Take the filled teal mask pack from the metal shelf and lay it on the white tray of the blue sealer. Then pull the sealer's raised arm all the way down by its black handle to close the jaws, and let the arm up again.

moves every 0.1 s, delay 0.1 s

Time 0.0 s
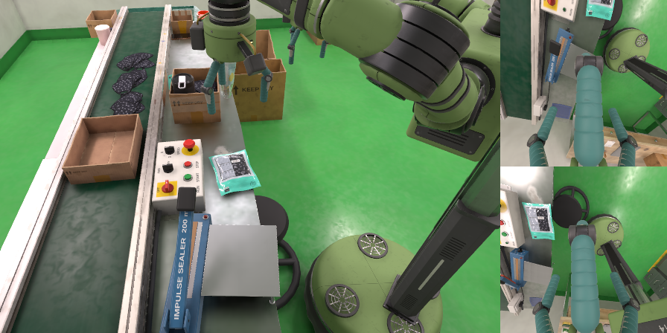C544 R535603475500600500560500580102e596557508 L490579381500600500559500580102e543537338

hold
L500500499
L500501497500498500500
L499503492501495500500
L498507485501491500500
L498511479502488500500
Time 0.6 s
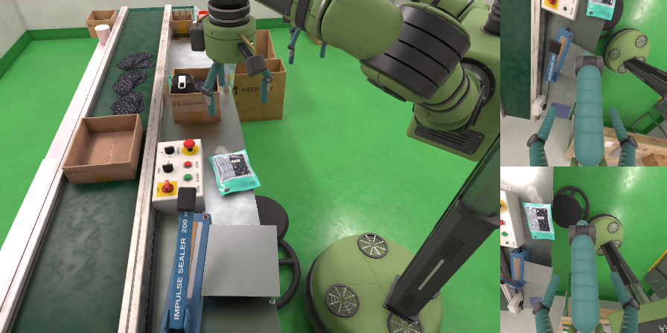C544 R535603475500600500560500580102e596557508 L490580380500600501556500583102e544538337

L498515473503484499500
L498520469504481498500
L498526467504477497500
L499533468504475496500
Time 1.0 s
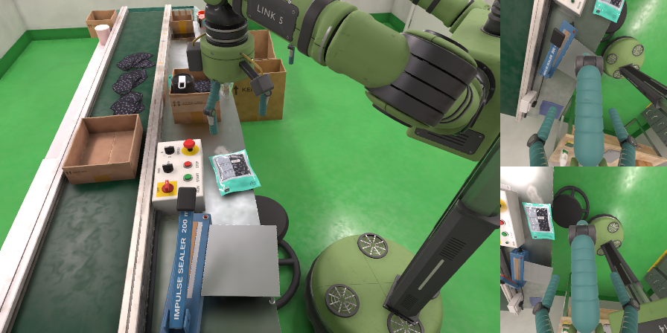C544 R535603475500600500560500580102e596557508 L489585371500600505541496591102e545544330

L500539471505474495500
L502546477505474494500
L502551486505474493500e499545480
L503555497505475492500e495549485
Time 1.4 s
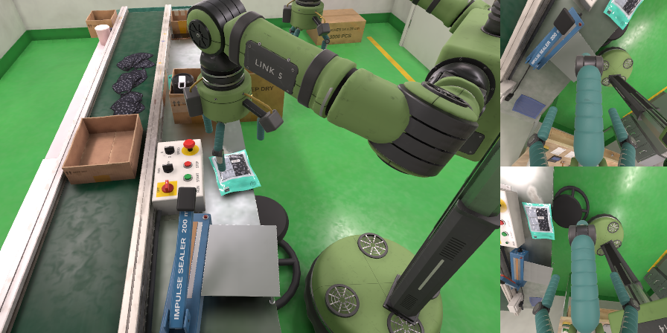C544 R535603475500600500560500580102e596557508 L490598363504599511514489598102e546556322

L504557509504477492500e490554491
L504557522504479491500e487554497
L504555535502482492500e481552506
L504550547501484492500e476551514
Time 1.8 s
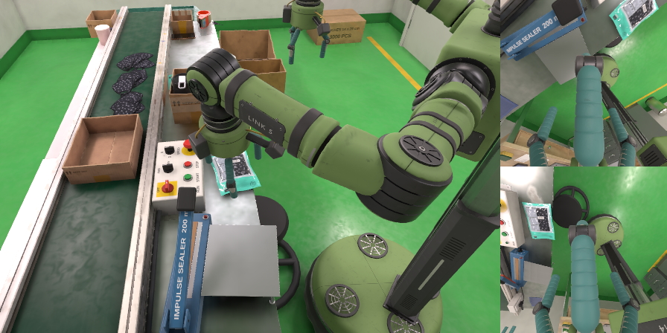C544 R535603475500600500560500580102e596557508 L491615367509598517489484598102e543571320

Re500500500 L504544557500487494500e473547522
L505537565499490496500e470541529
L505528570498492499500e469532535
L506519573497494501500e468524540
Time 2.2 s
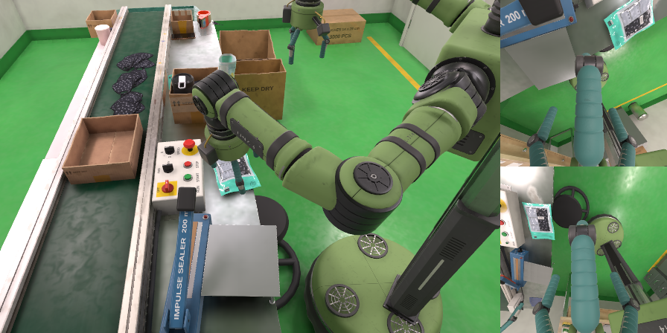C544 R535603475500600500560499580102e596556508 L491626382513597518477485596102e537582325

L507511573496496503500e470515541
L507505570496497506500e471509544
L507499566495498508500e474500542
L507495560495498509500e477496541
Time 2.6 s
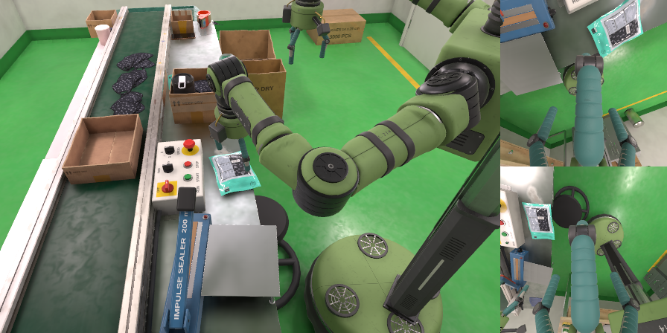C544 R535603475500600500560499580102e596557508 L493630403509599515473488596102e527589337

L507492553496498510500e480493539
L506490546496498510500e483490536
L506490539497498510500e487489530
L505490532498499509500e490487524
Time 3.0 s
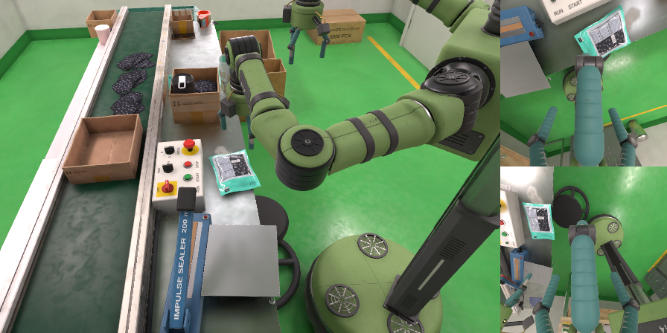C544 R535603475500600500560499580102e595557508 L495628421498600509472491596102e519587352

L504491525498499508500e493490519
L503493518e495493514
L502495511499500504500e497496509
Le498496506
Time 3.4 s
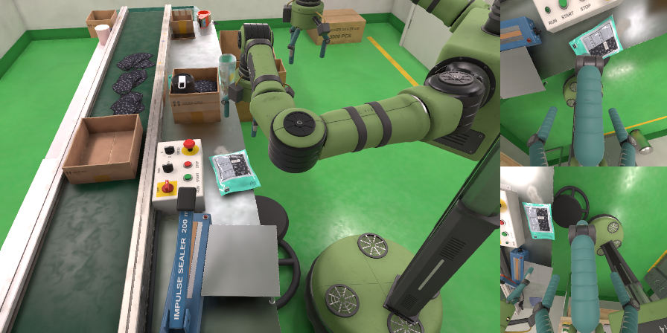C544 R535603475500600500560500580102e595556508 L496625427491599507472491595102e518584356

L500499502500500501500
hold
hold
hold
L499505503
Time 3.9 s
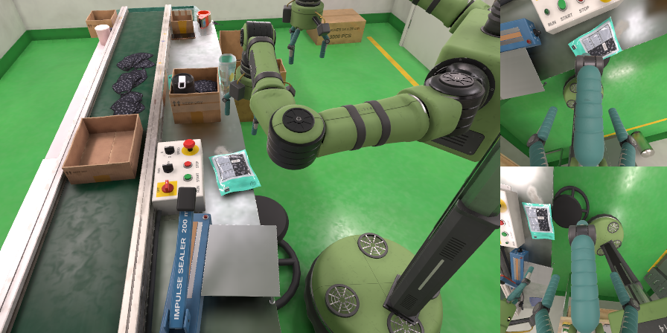C544 R535603475500600500560500580102e596557508 L496625428490599507472490596102e517583357

L497511506500500500491
L495523512
L493534519500500500482
L490547526
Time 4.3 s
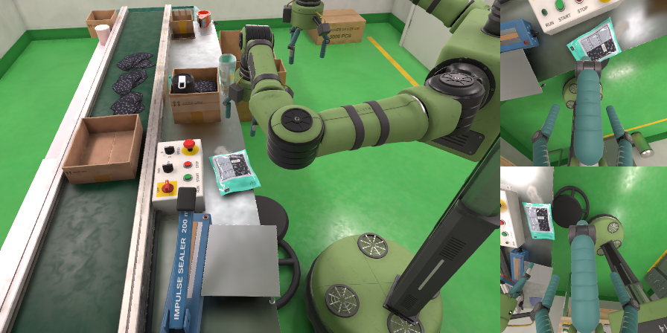C544 R535603475500600500560500580102e596557507 L495630431490599507472491596083e517585360

L488555531501500500491
L487562533
L487565533501500500497
L488567531
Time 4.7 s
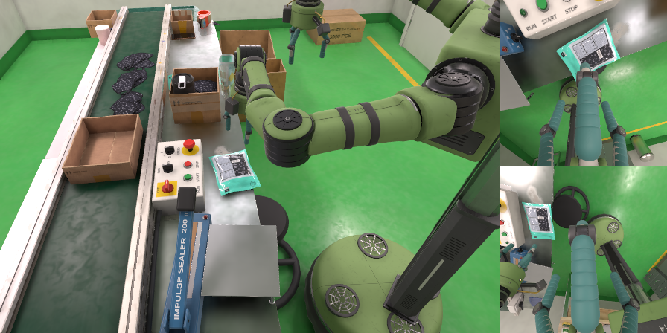C544 R535603475500600500560500580102e596557507 L491647440491599507472490595072e516593369

L490567529
L492564524e505525530
L494558519
L495545513
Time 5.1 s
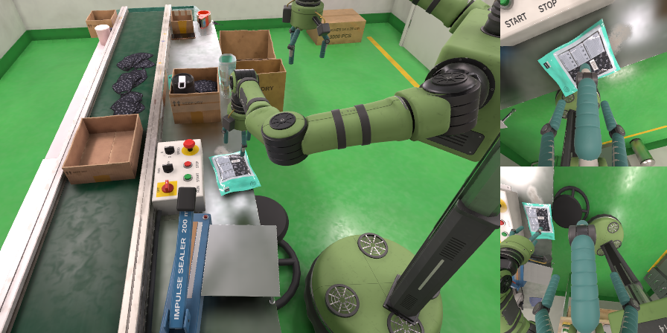C544 R535603475500600500560500580102e596557507 L489664447491599507472490595072e516599376

L497531508
L498518504
L499510502
hold
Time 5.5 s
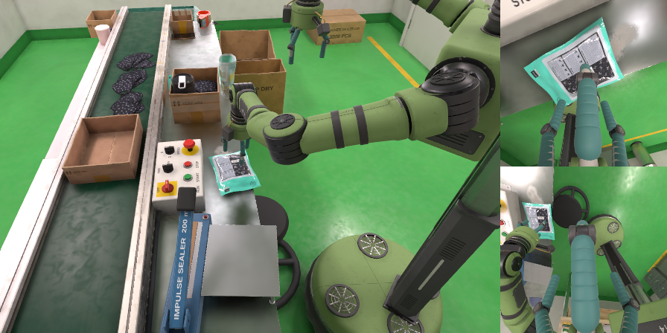C544 R535603475500600500560500580102e596557508 L487674450491599508472490595072e518604381

hold
hold
hold
L495509502
L489520505
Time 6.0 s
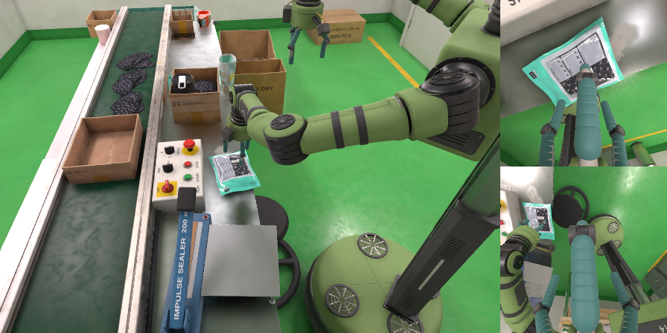C544 R535603475500600500560500580102e596557508 L487675450491599508472490595072e518604382

L484534507
L481542509
L485543507
L490538504
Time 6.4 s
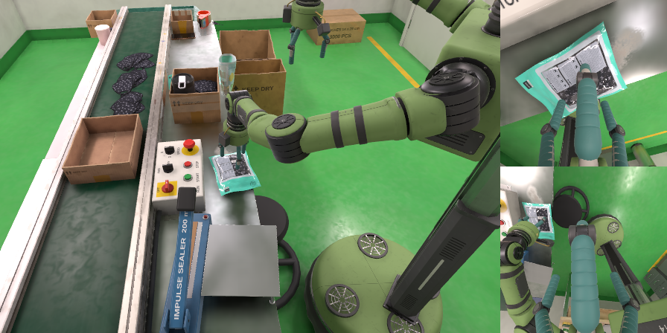C544 R535603475500600500560500580102e596557508 L484683452491599508472490595072e520608387

L495525502
L498514500
hold
L500505499500500501490
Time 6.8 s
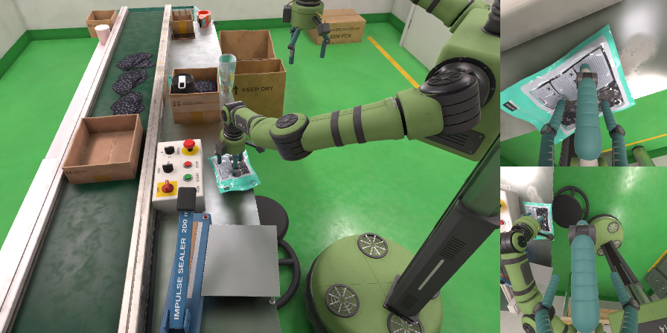C544 R535603475500600500560500580102e596556508 L481691453491599508472490595072e522612393

hold
L500505500
L500504500500500500497
hold
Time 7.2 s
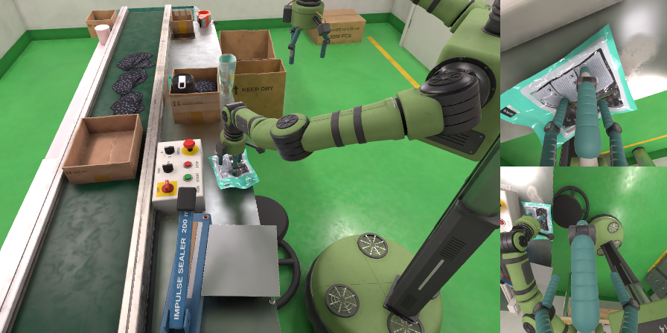C544 R535603475500600500560500580102e596557508 L481692453490599508472489595060e523612393

hold
L500504499500500499490
L500503499499500499490
L500502499500500500490
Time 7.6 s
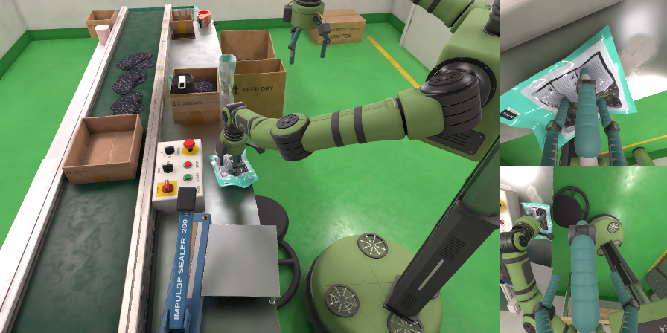C544 R535603475500600500560500580102e596557508 L481692453490599508472489595050e523612393

L500503500500500500490
L500503500500500500490
L500504500500500500490
L500504499500500500490
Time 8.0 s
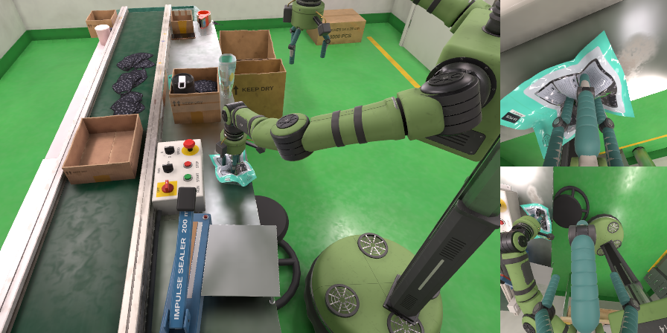C544 R535603475500600500560500580102e596557508 L481691453490599508472489595033e522612393

hold
hold
hold
L500505500499499499492
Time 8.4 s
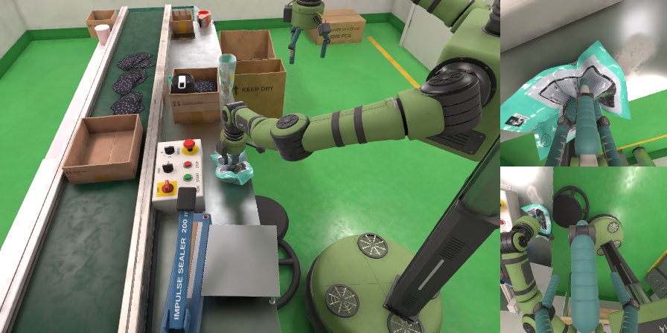C544 R535603475500600500560500580102e596557508 L481691453490599508472489595024e522612393

hold
L500504500
L500500500500500500500
L500494500
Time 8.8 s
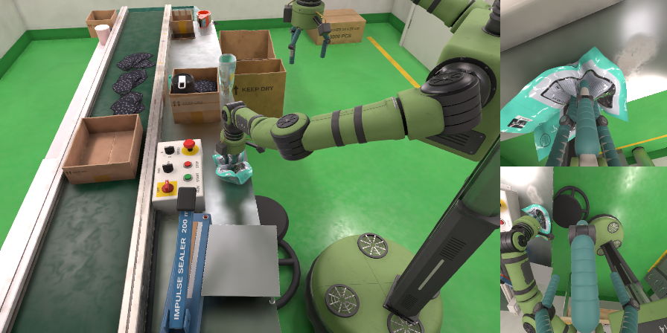C544 R535603475500600500560500580102e596557508 L481691453490599507471490595018e523612394

L500480499
L499465499e489481486
L499447500
L500437500
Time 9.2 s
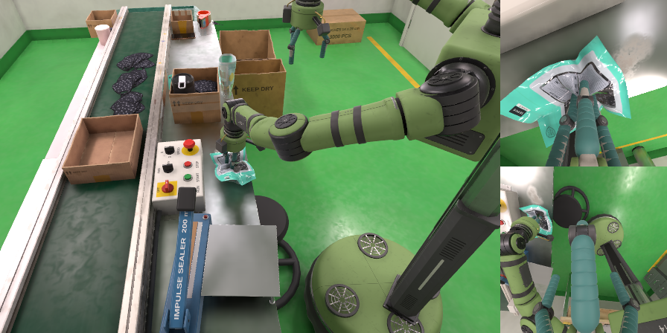C544 R534603475500600500560500580102e596557508 L481686453490599508472490595017e520608390

L501440499
L501450499
L500467500
L499481501
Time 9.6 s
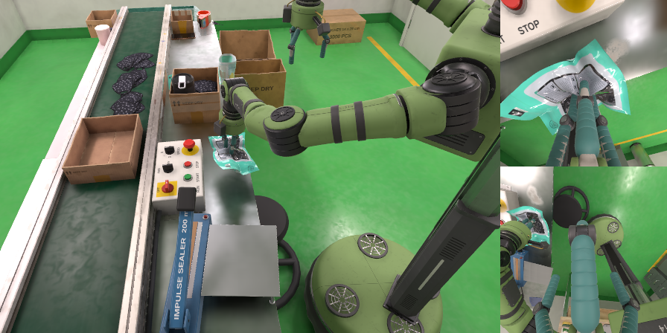C544 R535603475500600500560500580102e596557508 L481668453490599508472490595017e517601386

hold
L500497500
hold
hold
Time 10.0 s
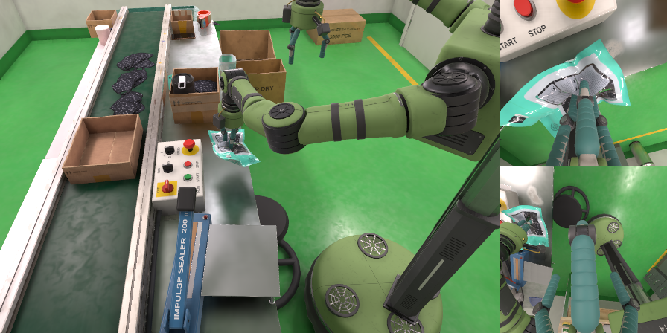C544 R535603475500600500560500580102e596557508 L481665453490599508472490595017e517600386

hold
hold
hold
hold
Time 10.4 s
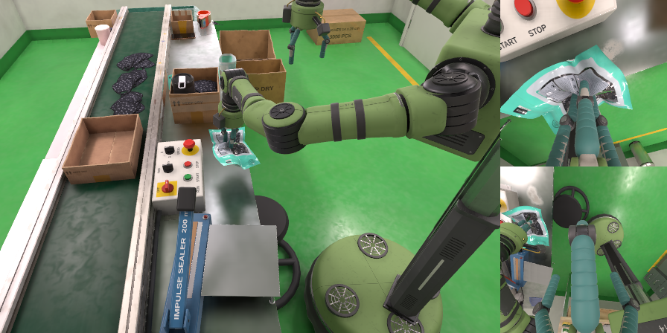C544 R535603475500600500560500580102e596557508 L481665453490599508472490595017e517600386

hold
hold
hold
hold
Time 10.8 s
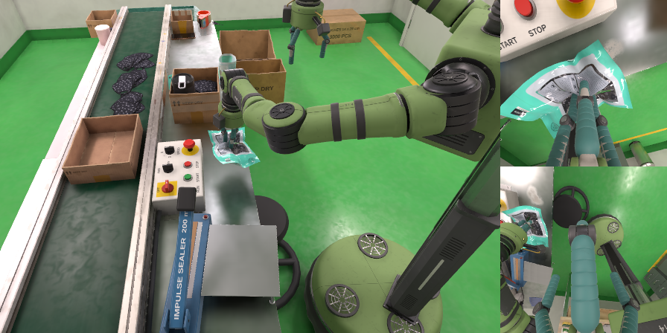C544 R535603475500600500560500580102e596557508 L481665453490599508472490595017e517600386

hold
hold
hold
hold
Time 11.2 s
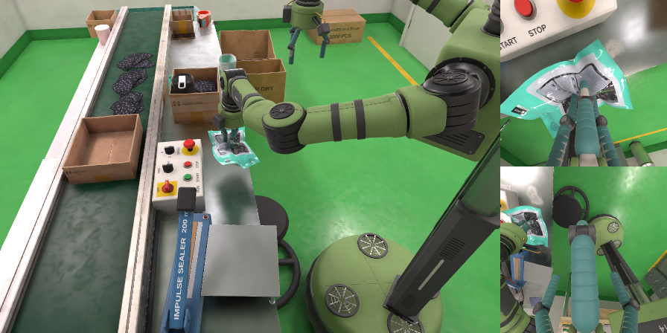C544 R535603475500600500560500580102e596557508 L481665453490599508472490595017e517600386

hold
hold
hold
hold
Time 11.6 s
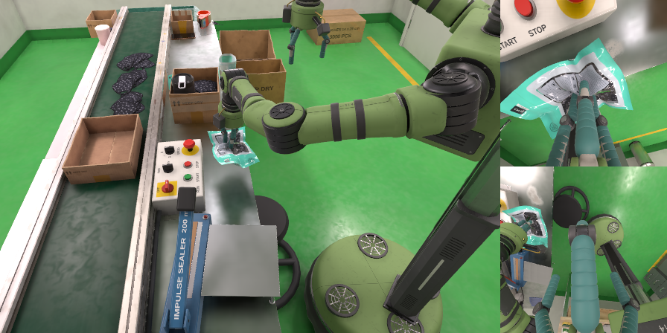C544 R535603475500600500560500580102e596557508 L481665453490599508472490595017e517600386

hold
hold
hold
hold
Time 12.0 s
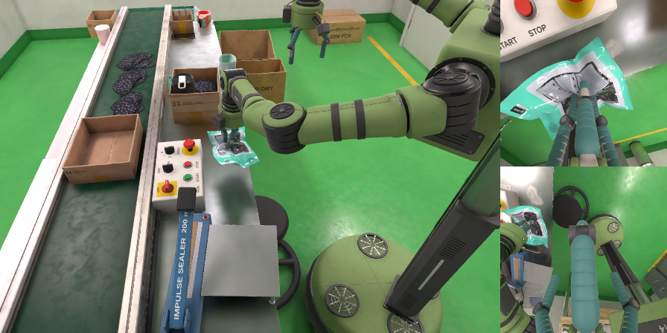C544 R535603475500600500560500580102e596557508 L481665453490599508472490595017e517600386

hold
L501497496500503500500
L502495491499507500500
L503490482498513500500
L506487474498519500500
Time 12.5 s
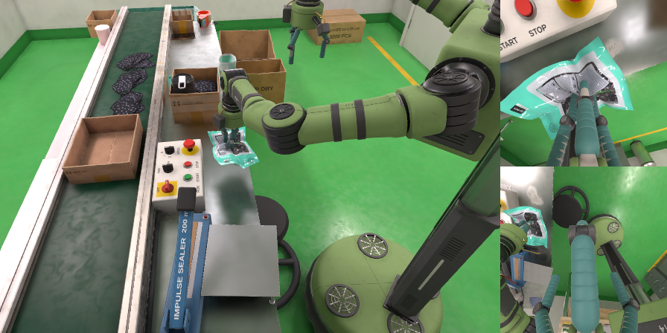C544 R535603475500600500560500580102e596557508 L482664452491599508475490596017e517600384

L511486468497523500500
L517487464497525500500
L524489461497526500500e500489457
L529490460497527500500
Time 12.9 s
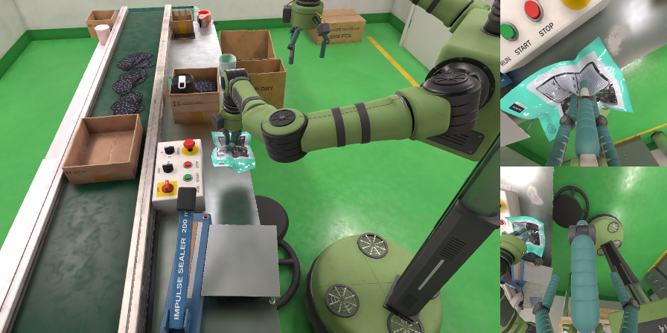C544 R535603475500600500560500580102e596557508 L485660443492599507498493600017e516597372

L532491459497527500500
L533492459497527500500
L531493459497527500500
L527495459497527499500
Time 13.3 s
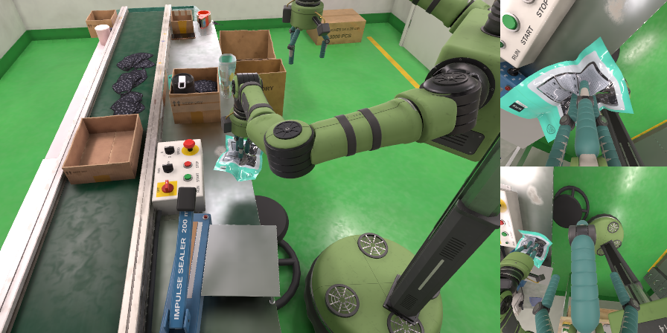C544 R535603475500600500560500580102e596557508 L493658432493600506522495597017e517595362

L519496459497527499500
L511498460497527499500
L505499460497527500500
L502500461497527500500
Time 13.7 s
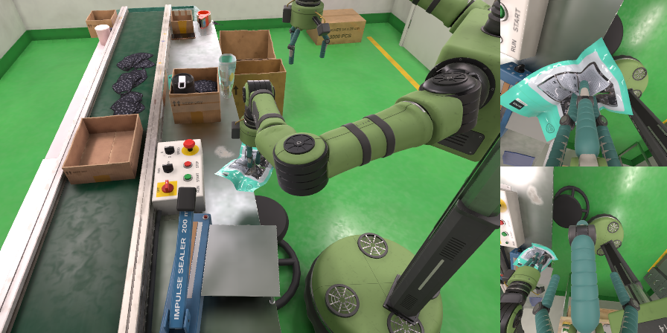C544 R535603475500600500560500580102e596557508 L500656418495600505551498586017e522592347

L501500460497527499500
L500500461497527499500
L499501460497527499500
L499502460498527499500
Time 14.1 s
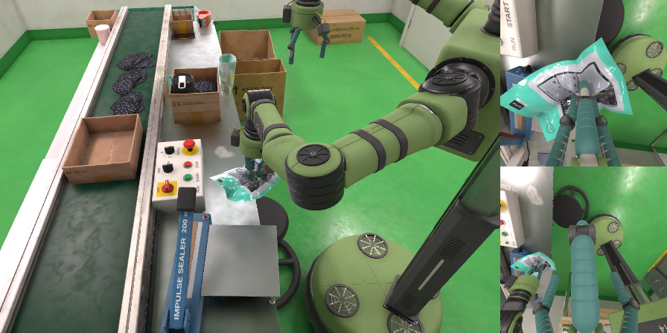C544 R535603475500600500560500580102e596557508 L500657407496600504573500568017e526589338

L499503459498527499500
L499504458498527499500
L499505457498527499500
L499506457498527499500
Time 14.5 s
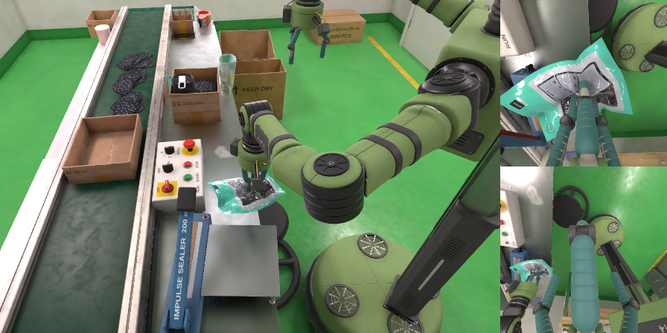C544 R535603475500600500560500580102e596557508 L500657394498600502589501546017e532586330

L498506456499527499500
L496507454499527499500
L493510450499526499500
L489514449499525499500
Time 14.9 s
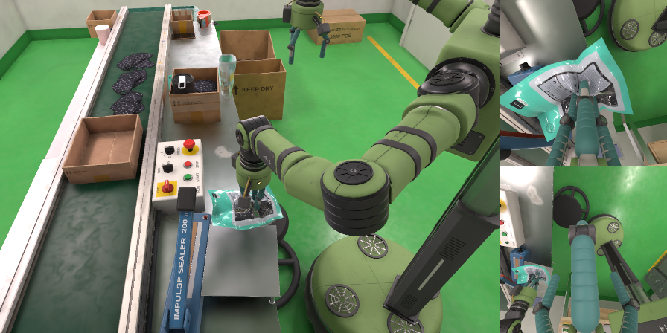C544 R535603475500600500560500580102e596557508 L500660381499600501598500519017e538583324

L487525455499519500500
L485534465499514500504
L485539477
L483537487
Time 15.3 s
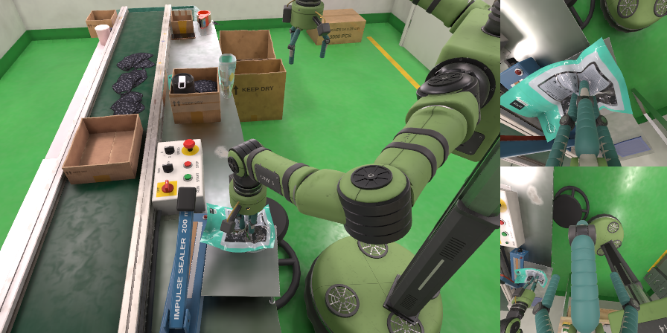C544 R535603475500600500560500580102e596557508 L497665369500600501600500501017e541582321

L480528492
L476517494
L476509490
L477504485
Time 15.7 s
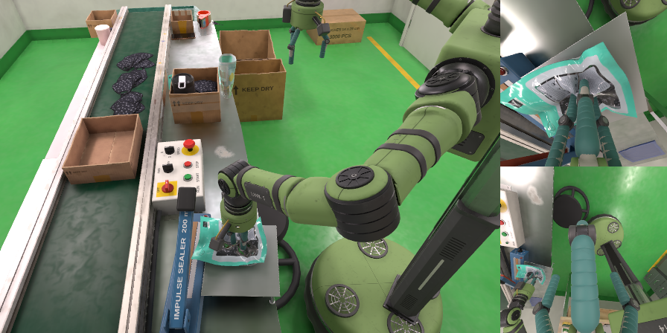C544 R535603475500600500560500580102e596557508 L491675365501600500600499497021e538585324

L481500482
L486496482500500500510
L492492486
L496489491500500500531
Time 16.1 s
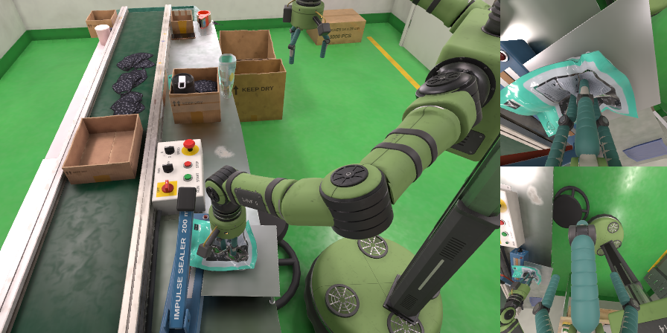C544 R535603475500600500560500580102e596557508 L486675361501600501600500497021e537586325

L498487495
L499485498500500501509
L500480500
L500474500
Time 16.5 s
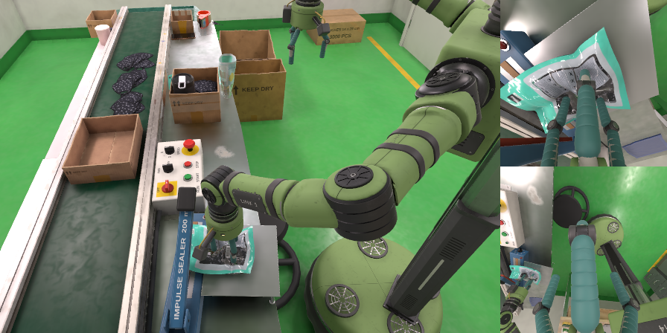C544 R535603475500600500560500580102e596557508 L484671359500600501600500497054e538585324

L500473500
L500477500
L500484500
hold
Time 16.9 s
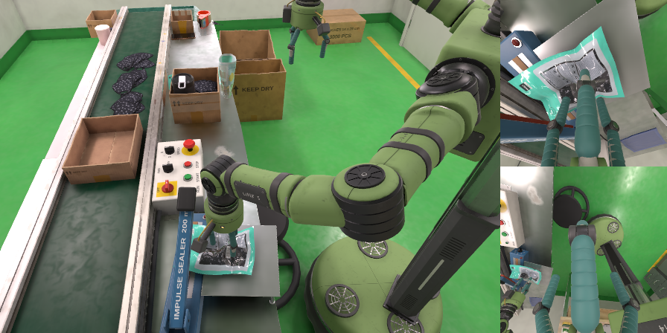C544 R535603475500600500560500580102e596557508 L484664359500600501600500497054e540583322

L500496500
hold
hold
hold
